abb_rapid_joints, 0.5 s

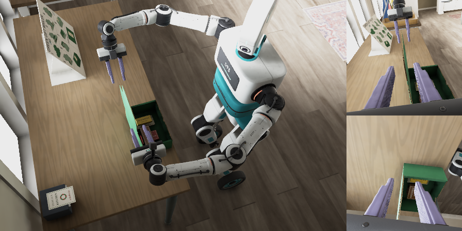R joints 95 32 -84 47 114 -93 -71, 609 -215 210, -2 46 -89, -100 1 2, 44. L joints 90 36 -82 43 154 -85 98, 613 147 306, 0 -94 -34, -100 0 2, 40. Torso joints 340. Base. Camera 777 805 1514, -23 -48 -85, -94 35 6
T_ROB_R: MoveAbsJ [95.3,32.2,-84.0,46.9,113.7,-92.7,-71.4], vmax, fine, tool0;
T_ROB_R: g_MoveTo 44.1;
T_ROB_L: MoveAbsJ [90.3,35.5,-82.2,42.7,153.9,-85.5,98.4], vmax, fine, tool0;
T_ROB_L: g_MoveTo 40.4;
Set_torso [339.6];
Set_base [0.0,0.0,0.0];

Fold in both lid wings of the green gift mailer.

T_ROB_R: MoveAbsJ [95.4,30.7,-84.4,45.3,112.9,-93.0,-72.6], vmax, fine, tool0;
T_ROB_L: MoveAbsJ [87.5,35.2,-74.8,42.8,147.9,-86.6,100.3], vmax, fine, tool0;
Set_base [0.2,0.0,0.0];
